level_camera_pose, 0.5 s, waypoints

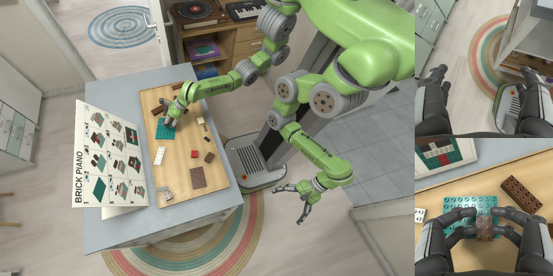R -202 791 536, -55 83 1, 2 0 100, 20, tips 18 -18 131, 18 18 130, -18 21 131, -18 -20 131. L 357 844 132, -45 84 -31, -55 2 84, 126, tips 18 74 147, 18 -74 147, -18 -74 147, -18 74 147. Base. Camera 835, 1 88 48, 100 -1 0
R450698384445583501502500600020t500500500i500500500m500500500r500500500 L589711283455584469445502584126t500500500i500500500m500500500r500500500 B500500500

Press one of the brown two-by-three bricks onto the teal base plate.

R450702384445584501502500600020i500500501m500479489r500520490
